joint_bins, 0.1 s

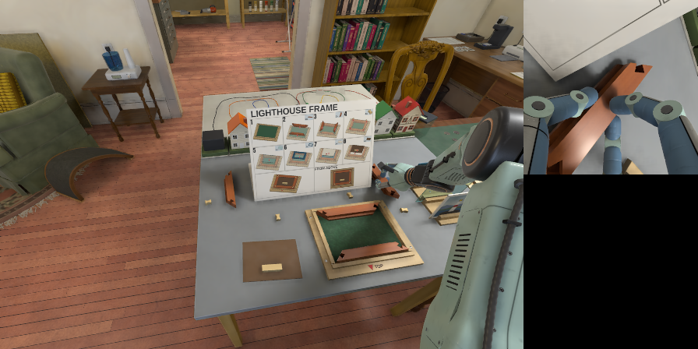R joints 40 43 93 -89 -28 123, 560 -359 29, 67 -3 -74, 33 -88 34, 18, tips 0 -23 147, 7 4 142, -16 12 145. Torso joints 260. Base. Camera 53 196 659, 69 -11 -72, -17 -99 0

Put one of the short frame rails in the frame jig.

130 122 134 128 127 128 5 128 129 128 127 128 128 128 128 128 128 128 128 128
